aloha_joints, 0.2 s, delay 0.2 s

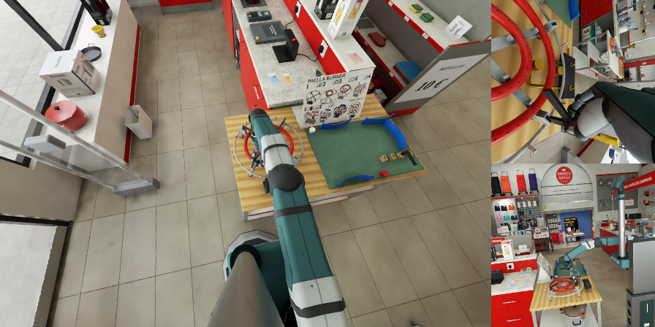R joints -86 80 38 98 128, 80 561 155, -48 -14 -87, 57 -80 -19, 0, tips 14 30 124, 21 44 117, 5 46 115. Torso joints 843. Base. Head 77 66. Camera -47 232 921, 9 40 -91, 98 -22 0
[-1.505, 1.398, 0.661, 1.713, 2.241, 0.00, 0.014, 0.030, 0.124, 0.021, 0.044, 0.117, 0.005, 0.046, 0.115, 0.843, 0.000, 0.000, 0.000, 1.349, 1.149]

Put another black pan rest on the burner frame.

[-1.505, 1.426, 0.634, 1.713, 2.241, 0.00, 0.015, 0.060, 0.112, 0.018, 0.032, 0.109, 0.005, 0.035, 0.107, 0.843, 0.000, 0.000, 0.000, 1.349, 1.149]
